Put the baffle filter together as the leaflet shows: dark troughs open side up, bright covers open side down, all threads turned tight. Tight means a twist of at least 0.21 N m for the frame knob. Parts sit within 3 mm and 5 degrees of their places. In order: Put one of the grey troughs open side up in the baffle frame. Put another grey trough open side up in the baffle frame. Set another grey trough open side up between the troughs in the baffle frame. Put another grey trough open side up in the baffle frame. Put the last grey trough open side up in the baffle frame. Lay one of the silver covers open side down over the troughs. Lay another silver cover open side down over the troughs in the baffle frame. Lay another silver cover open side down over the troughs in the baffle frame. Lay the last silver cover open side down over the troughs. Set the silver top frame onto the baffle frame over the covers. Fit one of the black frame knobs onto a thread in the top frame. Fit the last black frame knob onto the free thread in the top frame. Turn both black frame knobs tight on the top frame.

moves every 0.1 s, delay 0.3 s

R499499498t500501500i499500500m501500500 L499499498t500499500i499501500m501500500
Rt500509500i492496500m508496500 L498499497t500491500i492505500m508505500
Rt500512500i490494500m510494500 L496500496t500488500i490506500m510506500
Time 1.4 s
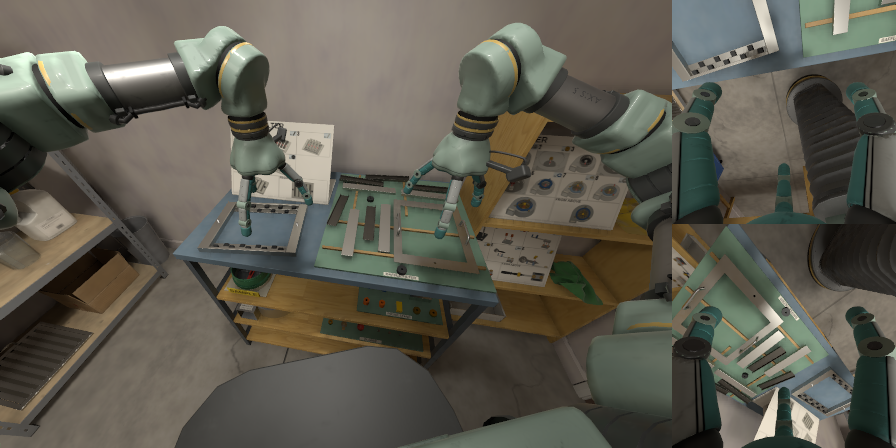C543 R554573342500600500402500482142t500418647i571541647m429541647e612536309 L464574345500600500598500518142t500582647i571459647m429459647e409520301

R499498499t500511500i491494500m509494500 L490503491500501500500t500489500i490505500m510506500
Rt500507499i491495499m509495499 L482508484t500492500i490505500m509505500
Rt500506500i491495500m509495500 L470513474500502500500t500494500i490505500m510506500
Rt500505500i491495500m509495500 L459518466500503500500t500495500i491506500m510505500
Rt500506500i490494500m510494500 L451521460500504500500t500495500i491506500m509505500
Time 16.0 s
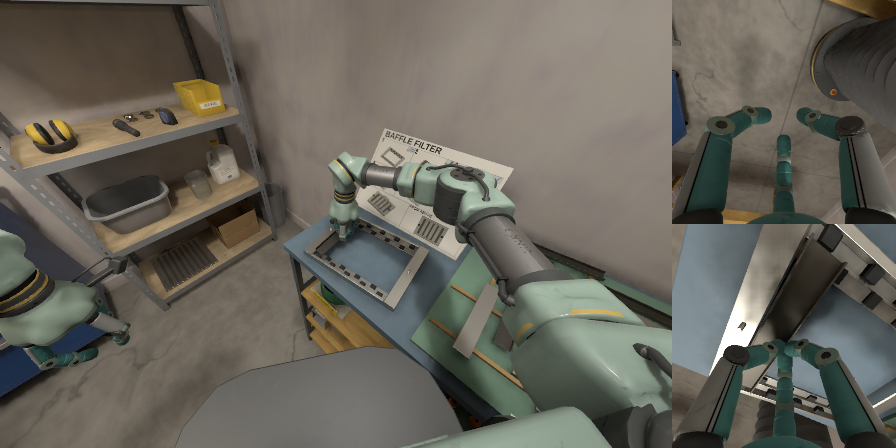C543 R506633379500600499579499439000t500493645i504505645m494505644e559561334 L397606289500600500600500501034t500525647i522488646m479488647e355546232

hold
hold
hold
R502498499
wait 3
R501501499499500501500
R500504499499499502500
R500505499498499502500
R500505499498499502500
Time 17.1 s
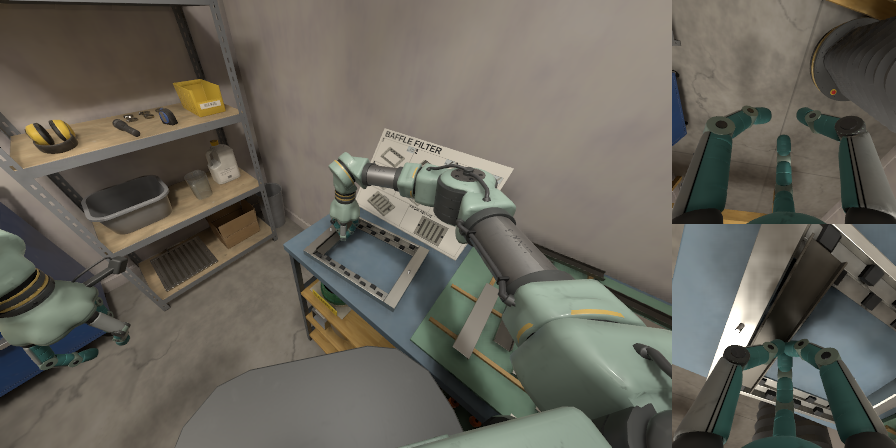C543 R507633380500600499579499439000t500493645i504505645m494505644e559561334 L397606289500600500600500501034t500525647i522488646m479488647e355546232

R502503500
R503502501
R503501501501499500500
R502502499502499499500
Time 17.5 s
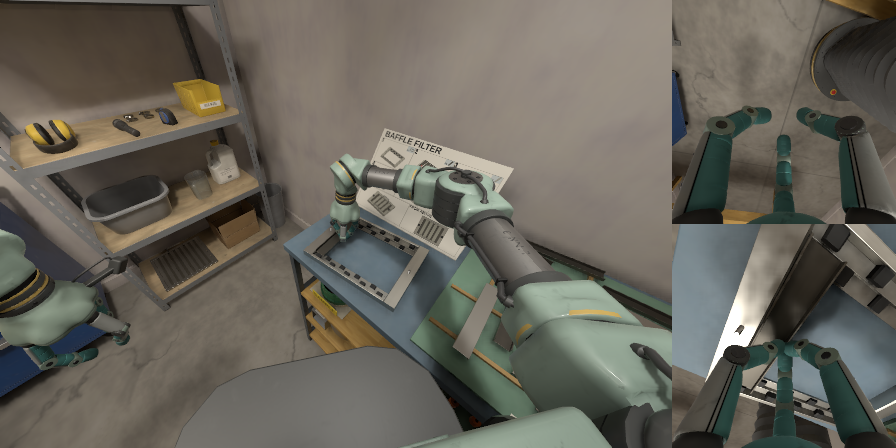C543 R506635380498600497580500440000t500493645i504505645m494505644e559563334 L397606289500600500600500501034t500525647i522488646m479488647e355546232

R501502499503500498500
R501502498503500498500
hold
hold
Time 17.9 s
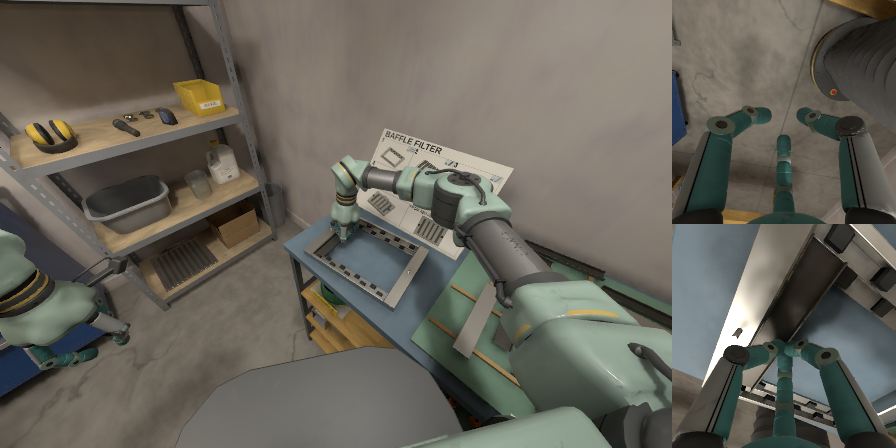C543 R507637380498600497580500440000t500493645i504505645m494505644e559564334 L397606289500600500600500501034t500525647i522488646m479488647e355546232

hold
Rt500521486i474483476m525485479
Rt500507496i490494493m509494494
Rt500499500i501500500m499500500
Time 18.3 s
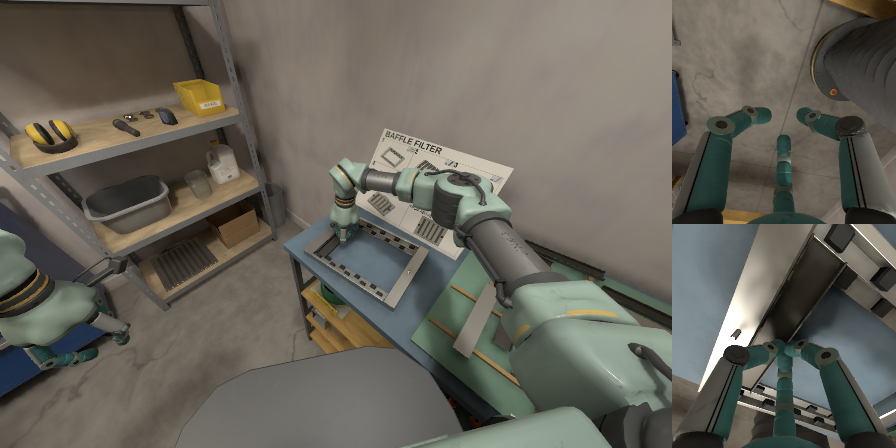C543 R506637380500600500580500440000t500493645i504505645m494505644e559564334 L397606289500600500600500501034t500525647i522488646m479488647e355546232

R501500499t500498500i502501500m498501500
Rt500497500i502501500m498501500
Ri502501500
Rt500497500
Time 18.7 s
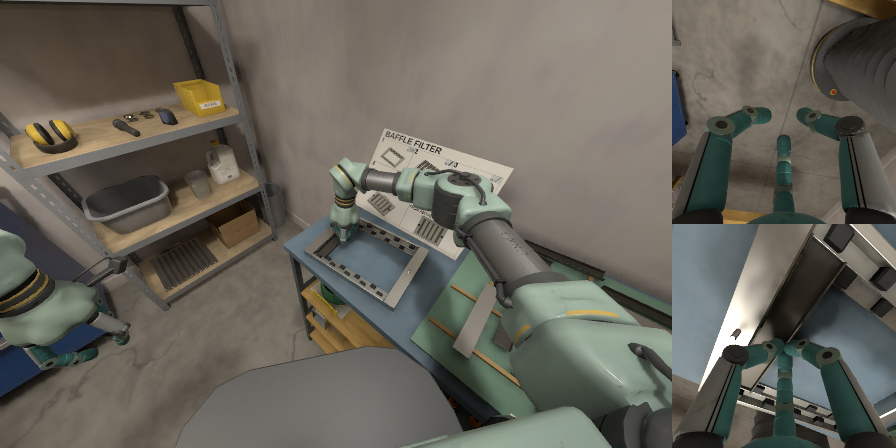C543 R507637380500600500580500440002t500491645i506506646m493506645e559564334 L397606289500600500600500501034t500525647i522488646m479488647e355546232

Ri501500499m500499499
R501498499
R501494499t500498501
R501488499
R503475498
R506463495i503501501m499501502
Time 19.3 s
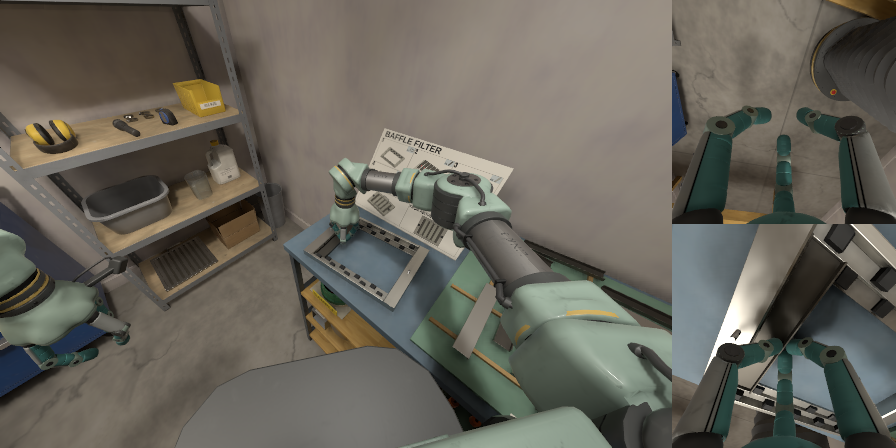C543 R506637380500600500580500440005t500489644i508507645m492506644e559564334 L397606289500600500600500501034t500525647i522488646m479488647e355546232

R516459490500501500500t500498501i504501501m497501502
R526464484i504501501m497501502
R542475476499502501500t500498501i503500501m497501501
R554485469498502501500
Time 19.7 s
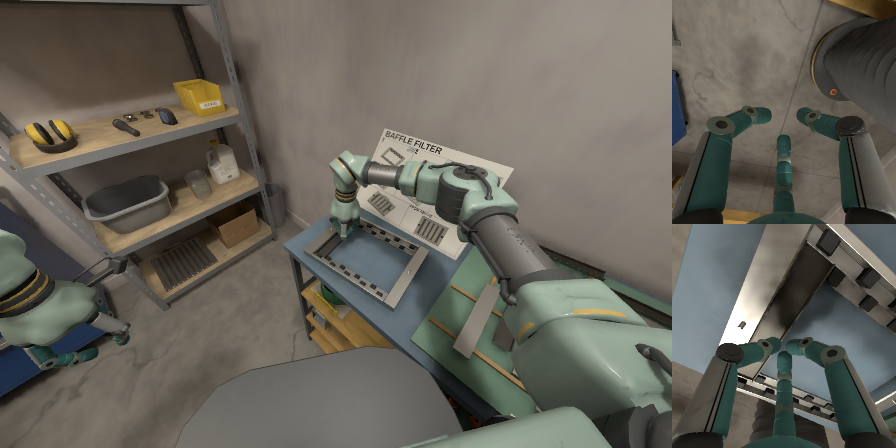C543 R507630380500600500580500440007t500488645i508507645m491506644e561559334 L397606289500600500600500501034t500525647i522488646m479488647e355546232

R563494464498503501500
R567497461i501500500
R568499459498502501500
R568499459498502501500t500499500
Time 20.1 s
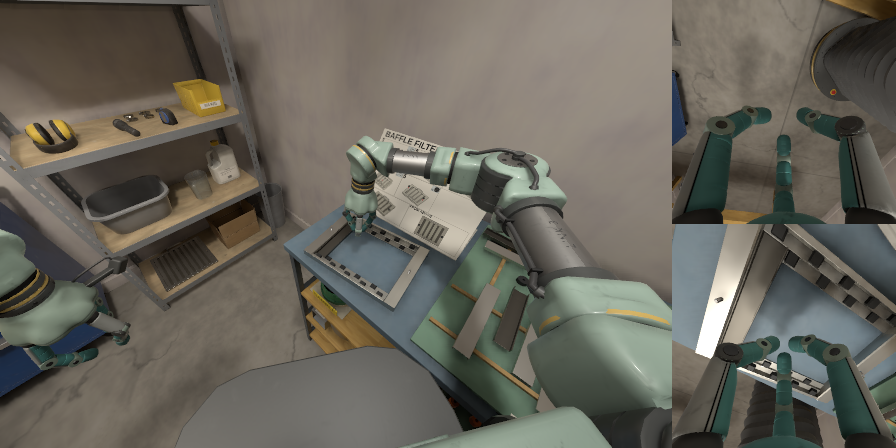C543 R520620372499600500579500439013t500486646i512508646m488507646e577553331 L397606289500600500600500501034t500525647i522488646m479488647e355546232

R568499459498503501500
R568499460498503500500
R568499460498503500500
R568499460498502500500
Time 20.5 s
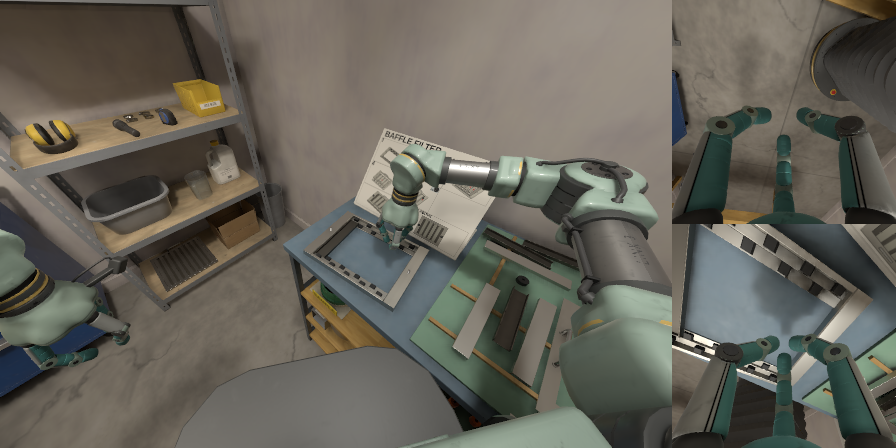C543 R543620358498600498578500437014t500485646i513508646m487508646e602552320 L397606289500600500600500501034t500525647i522488646m479488647e354546232

R568499460498502501500
R568499460498502501500
R566499460498502500500
R564499462498502500500
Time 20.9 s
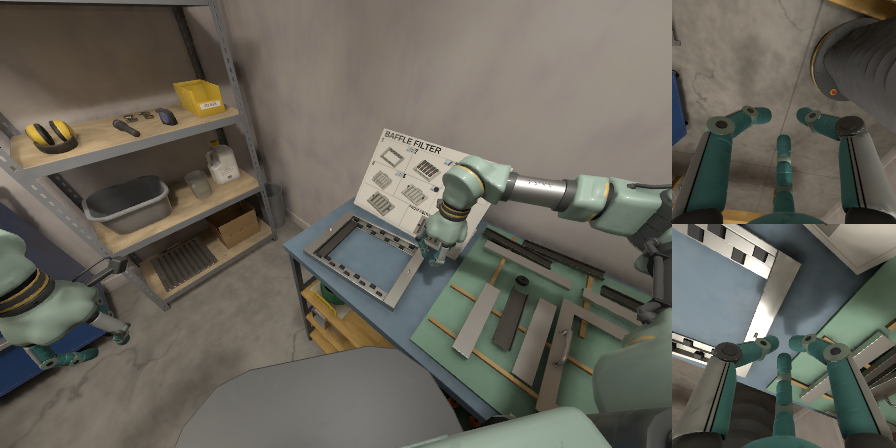C543 R568620344497600497575500434014t500485646i513508646m487508646e623552301 L397606289500600500600500501034t500525647i522488646m479488647e354546232

R557499466498502500500
R549499470
R538499476499502500500
R528501482
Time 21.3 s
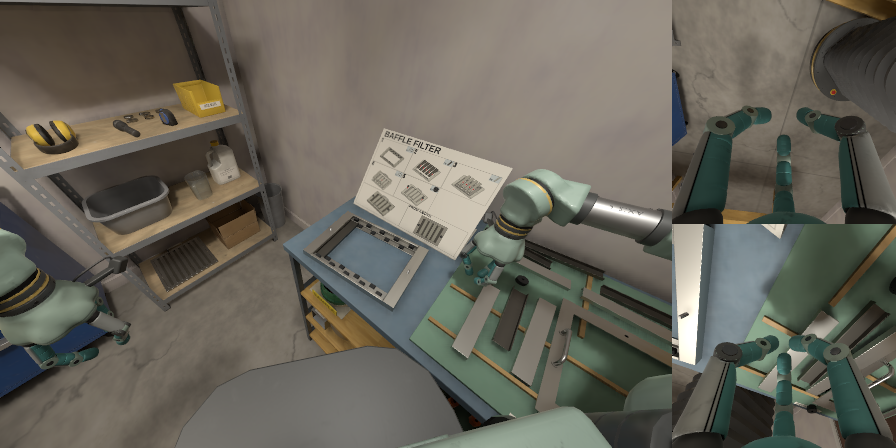C543 R592620330496600495574499432014t500485646i513508646m487508646e637553278 L396606289500600500600500501034t500525647i522488646m479488647e354546232

R517506489
R509510493
R504509496
R501506498
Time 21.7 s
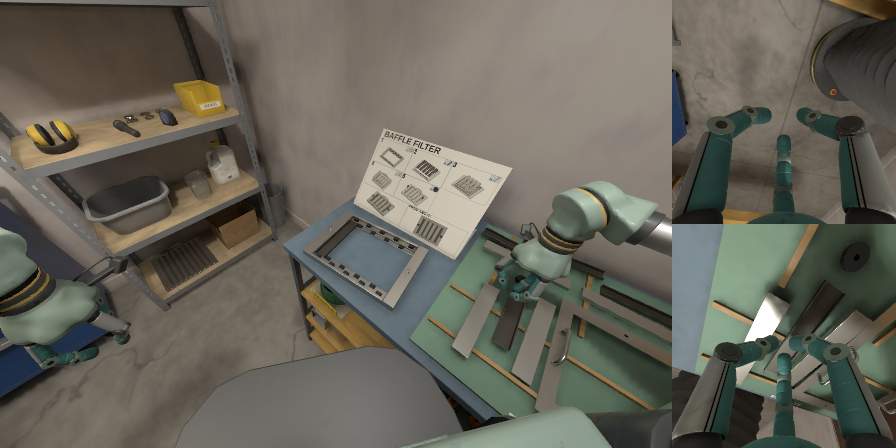C543 R607620321495600493572499431014t500485646i513508646m487508646e641555262 L396606289500600500600500501034t500525647i522488646m479488647e354546233

hold
hold
R500499499
hold
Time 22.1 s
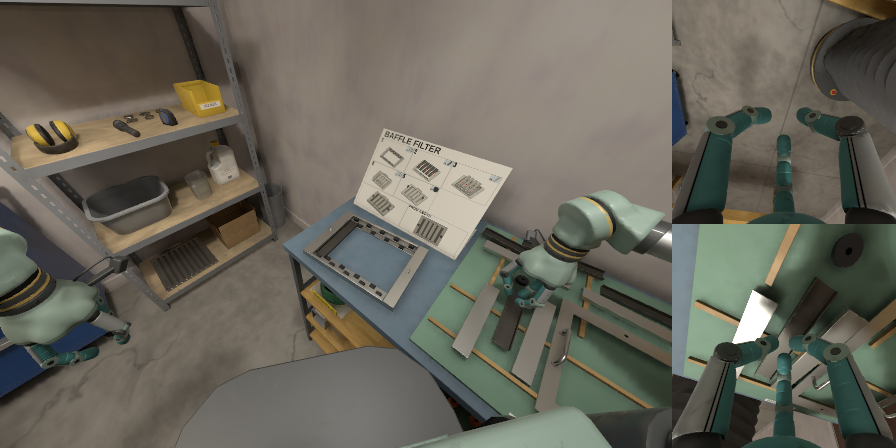C543 R609624319496600493572498430014t500485646i513508646m487508646e642555260 L396606289500600500600500501034t500525647i522488646m479488647e354546233

hold
hold
hold
R498499499
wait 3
R500506497501500501500
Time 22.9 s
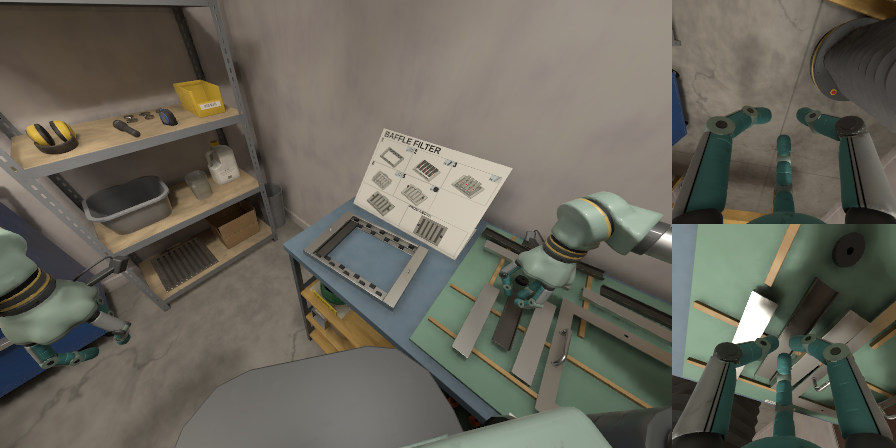C543 R609624320496600493572498430014t500485646i513508646m487508646e642555260 L396606289500600500600500501034t500525647i522488646m479488647e354546233

R500514496502500502500
R500520495502500502500
R499521496502500502500
R499519497
R499515498
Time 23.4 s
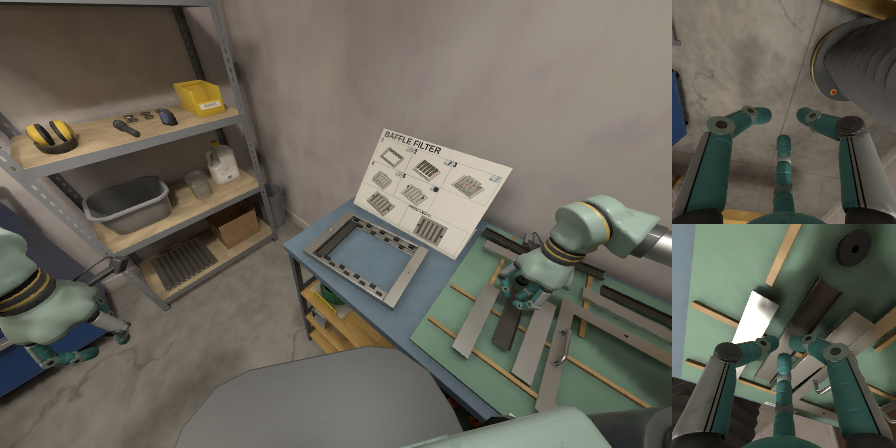C543 R609626319495600494572500431014t500485646i513508646m487508646e642555260 L396606289500600500600500501034t500525647i522488646m479488647e354546233

R498509498
hold
Ri501500501m499500501
hold
